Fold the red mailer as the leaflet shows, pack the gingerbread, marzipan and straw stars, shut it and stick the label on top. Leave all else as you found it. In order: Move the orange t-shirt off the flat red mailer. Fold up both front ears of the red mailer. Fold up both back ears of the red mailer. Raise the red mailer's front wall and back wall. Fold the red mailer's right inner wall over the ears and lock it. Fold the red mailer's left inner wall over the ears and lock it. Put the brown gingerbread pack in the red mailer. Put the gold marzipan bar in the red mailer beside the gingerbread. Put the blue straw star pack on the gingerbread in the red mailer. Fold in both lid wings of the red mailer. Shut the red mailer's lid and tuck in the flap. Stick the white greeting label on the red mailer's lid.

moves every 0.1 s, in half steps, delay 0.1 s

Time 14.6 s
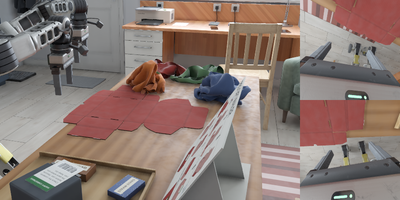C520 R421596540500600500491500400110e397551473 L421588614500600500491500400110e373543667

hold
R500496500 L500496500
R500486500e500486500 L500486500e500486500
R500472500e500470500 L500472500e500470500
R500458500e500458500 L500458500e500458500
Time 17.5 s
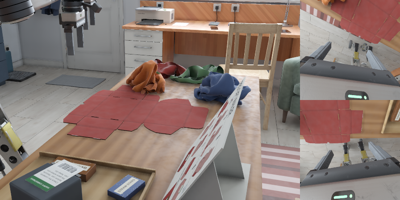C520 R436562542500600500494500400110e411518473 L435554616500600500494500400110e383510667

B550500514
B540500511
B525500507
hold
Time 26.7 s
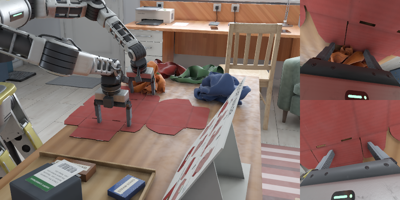C520 R463630543503599511596500474104e437551473 L487628624510593536404500526090e434538642

R502476497497500501486 L485470457500502500473
R503458495497500501500 L457464460496500502500
R508454484493500500460 L428470482491498506460
R520470465488498500460 L409480507485498509460
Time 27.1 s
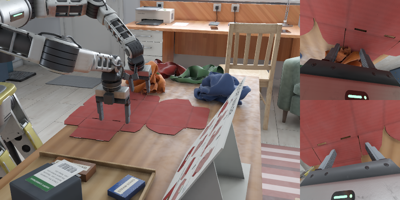C520 R463625542503600509596500473090e437549472 L483623617510593535404500527063e434535642

R528488449484498499460 L403488527482496510467e441484576
R531500442482498498460 L403496539481496511500e428488580
R527506444485498497464 L408500549481496511500e422492575
R522516455487498498500 L427506564481496511500e412506572
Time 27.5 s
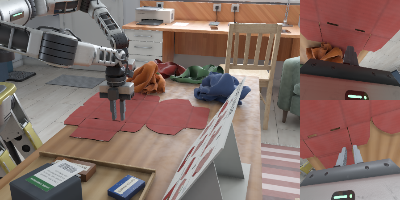C520 R469621532504600499597496475010e437545470 L463620621503597524403497525000e422531658

R516526468489498498500e501504503 L448514571483496511500e416520559
R508536484 L467534557490498508500e445528533
R506532494 L483544537
R499530497 L495546516499500502500
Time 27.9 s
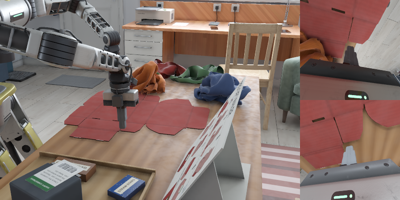C520 R472626525505600492597493476000e437546470 L451623635496599512403493523000e406534670

R499522502 L499536504
R499512502 L500520500
hold
hold
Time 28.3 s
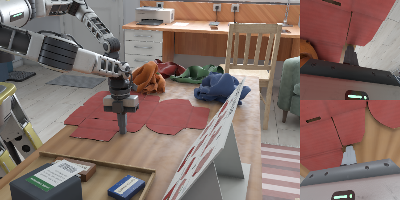C520 R472630525505600492597493477000e437548471 L450630637496599512403493523000e407537670

R495504508 L503504488
R490502512 L505502477
R489502510 L507502471
R494502494 L505502477
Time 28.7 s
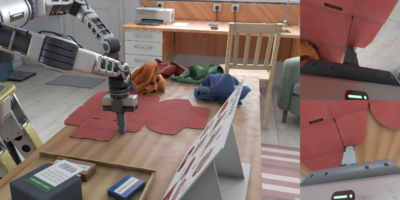C520 R471630526505600492597493476000e437548471 L451630634496599512403493523000e408537669

R497502479 L503502473
R499502466 L504502464
R500502457 L505502456
R500502452 L505502448500502500500
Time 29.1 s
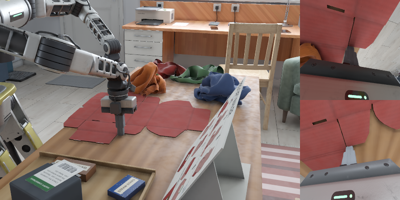C520 R471630521505600492597493476000e436548468 L452630628496599512403493523000e411538667

R501502448499502502500 L505502446
R499502447e484488463 L506502444498502499500
R498502448500502500500 L507502445497502501500
R500502450 L506502447e531502470
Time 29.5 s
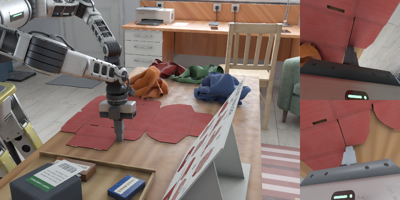C520 R471630510505600492597493475000e433547460 L453630617496599512403493524000e418539662

R500502457500502500500 L506502454500502500500e528502473
R500502464 L504502462e523502477
R499502473 L503502471e515504484
R499502483 L503502481e513498487
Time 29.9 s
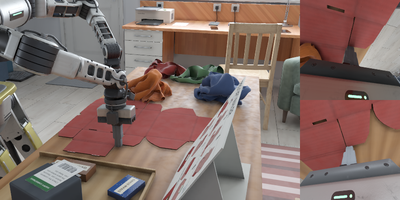C520 R470630501505600492596493474000e429545454 L454630609496599513404493525000e424539656

R500502493 L502502489e506498494
R499502497
hold
hold
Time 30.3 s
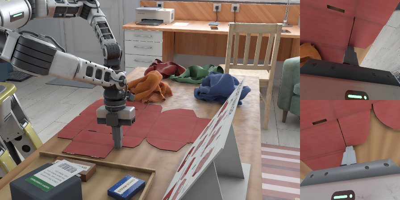C520 R470630499505600492596493474000e428545452 L454630607496599513404493525000e425539654

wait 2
R502486501 L501474498
R502472501500500500510 L504446498
R495464508503500499500 L526434493502500497500
R483468518504500501540 L549440491504500493540
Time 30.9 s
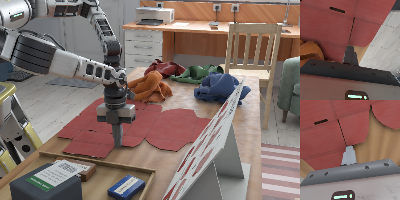C520 R470628499505600492596493474003e428544451 L454625606496599512404493525000e425537655

R470480531508500503540 L572462485507500493540
R462492540509500504540 L589484482508500491540
R461500541509500504500 L594496480507500493540e543500442
R463504538509500504500 L595500483507502493540e539500440
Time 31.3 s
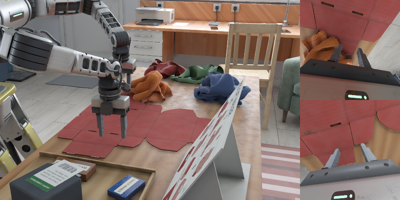C520 R465623505503600497597496474079e427542450 L468617604501599517403497525046e430534649

R469512532509500504500 L585512487504502493534
R475520524508500503500 L568530492
R485526516 L543544500
R493528507e505508511 L520552506
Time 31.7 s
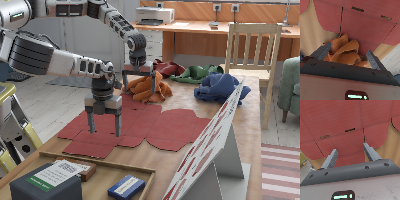C520 R458625512501600503597500474080e427545450 L486619601505598520403499526110e437537637

R499524502 L507546507
R500520500 L503534507
L502518504
hold
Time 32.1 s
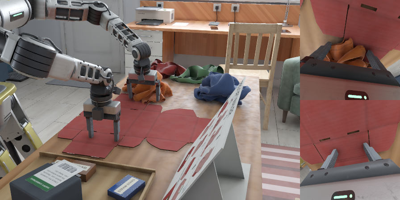C520 R457630513501600504597500474080e428547452 L489628602505598520403500526110e438542634

L500502500
L500502500500500500475
hold
hold
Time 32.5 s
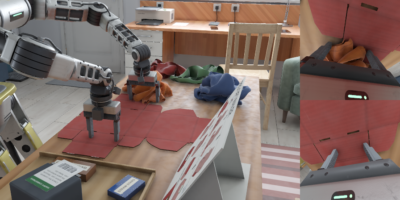C520 R457630513501600504597500474080e428547452 L489629602505598520403500526095e438543634

hold
L500500500500500500490
L500500500500500500490
L501502498500498500490
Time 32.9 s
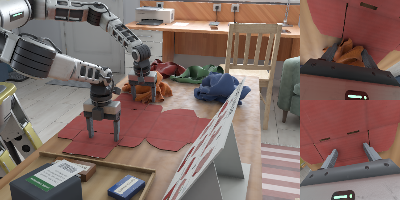C520 R457630513501600504597500474080e428547452 L489629602505598520403500526075e438543634

L503502499501498498490
L501502498500500500495
hold
hold
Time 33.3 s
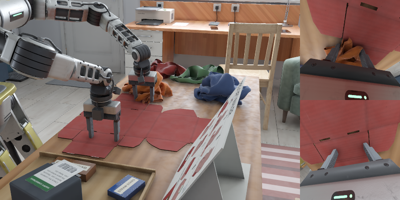C520 R457630513501600504597500474080e428547452 L489629602505598520403500525060e438543633

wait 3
L500500500500500500490
L502500501500500500490
L502502501499500497490
L502502501500500500490
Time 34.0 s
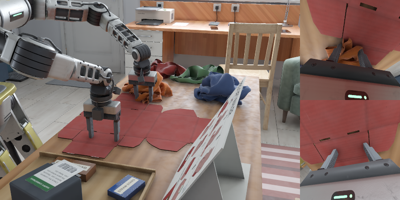C520 R457630513501600504597500474080e428547452 L489629602505598520403499526051e438543633

L500502500500500500492
hold
hold
hold
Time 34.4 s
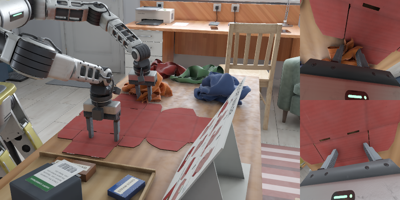C520 R457630513501600504597500474080e428547452 L489629602506598520403501526037e438542634

L497506501501500503490
L497506501501500503490
L500506500501500503490
L500506500501500503490
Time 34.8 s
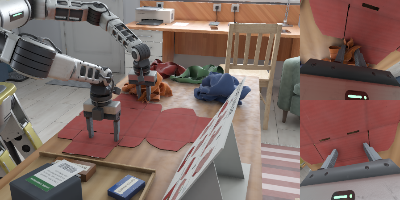C520 R457630513501600504597500474080e428547452 L489628602506598520403501526029e438542634

L500506500500500500494
hold
hold
hold
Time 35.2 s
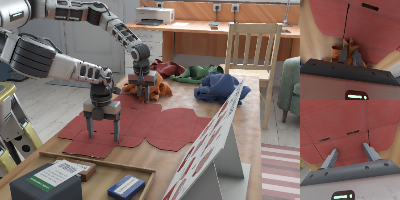C520 R457630513501600504597500474080e428547452 L489628602506598520403501526018e438542634

L500506500501500503491
L500506500501500503491
L500506500502500501494
L500506500500500500494
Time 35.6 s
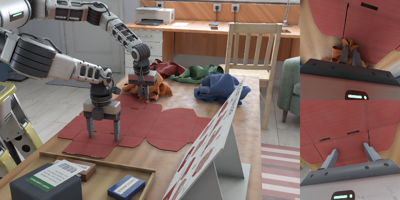C520 R457630513501600504597500474080e428547452 L489628602506598520403500526012e438542634

L501506498499500502495
L501506498501500503495
L501506498501500503495
hold
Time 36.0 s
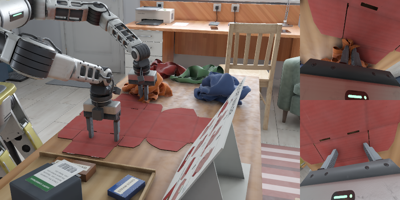C520 R457630513501600504597500474080e428547452 L489628602506598520403501525010e438542634

hold
L501490506
L500474514
R498508499 L501466527
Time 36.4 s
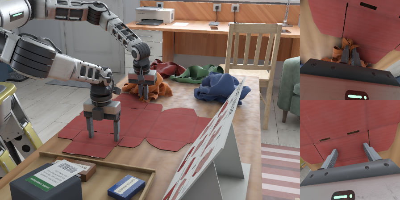C520 R457630513501600504596500474080e428547452 L489627602506598519403500526009e437542634

L501468542
L502478552
L502490556e486486529
L502498559
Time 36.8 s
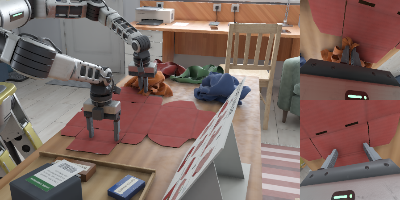C520 R457630514501600504597500474080e428547452 L488621610505598519403500526008e435539640

L504498560
L503500562
L503502562
L500510558
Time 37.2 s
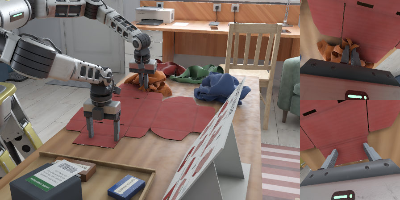C520 R457630514501600504597500474080e428547452 L488621621505598519403500526008e432538646

L501518553
L501522546
L501522534
L501516520
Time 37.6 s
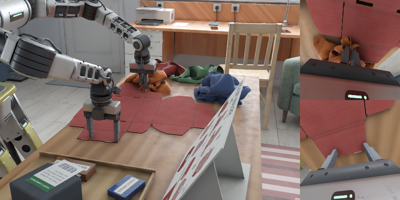C520 R457630514501600504597500474080e428547452 L488625630505598519403500526008e429539650

R499510497499500502500
hold
hold
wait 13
R499492497
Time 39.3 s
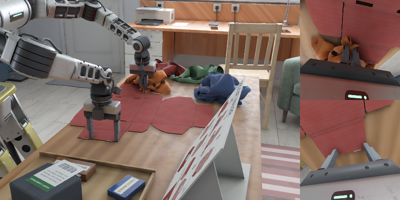C520 R457630514501600504597500474080e428547452 L488626631505598519403500526008e428540650

R502478501500500500505 L502500504
R511472517 L500500486
R517480528503500499508 L499500466500502500500e514492483
R523494534 L499502454500504500500e517492478
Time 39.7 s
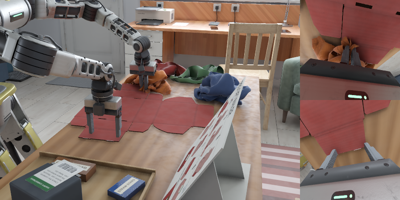C520 R458626516501600504597500474093e428546452 L488626629505598520403500525008e429540650

R525504535503500499507 L500502450e514498478
R524508537 L498504448499504502500
R524506537503502499500 L498502448
R521506533 L498502448499504502500
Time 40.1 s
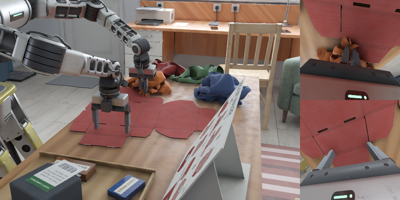C520 R463627523501600506597500474100e432547459 L488627619506598520404500528008e432540645

R519506529 L498502448
R511504517501500498500 L498502448498504499500
L500502450
R500500500 L498502456499504502500
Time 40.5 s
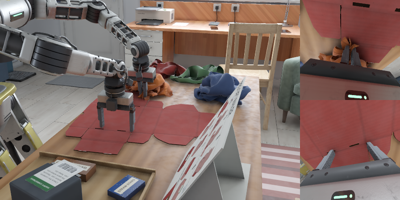C520 R467627528501600507596500473100e434548464 L488627608506598519405500530008e435541640

L499502466
L499504480
L500502493
hold
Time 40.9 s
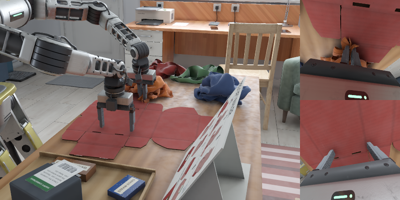C520 R467627528502600507596500473100e434548464 L488627602506598519405500531008e437542636

L500502500
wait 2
R516506494500492500500
R530514491500486500500
R523518494500490500500
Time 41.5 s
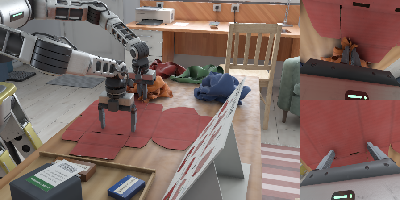C520 R469628528502600507597500477100e434549464 L488627602506598519405500531008e437542636

R508520498500496500500
R500520500
R499526502
R499528502 L503502507
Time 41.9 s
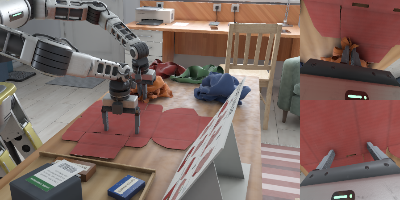C520 R471630527502600507598500480100e435550466 L487627602506598519405500531008e437542636

L504502512
L506504520500500500500
R498528499 L506502523
L509502527
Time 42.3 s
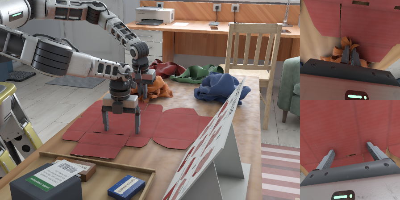C520 R471630527502600507598500480100e435550466 L488627603507598518405501532008e437542636

L508502532e496490509
L509502534e496490509
L509500534
L509500530
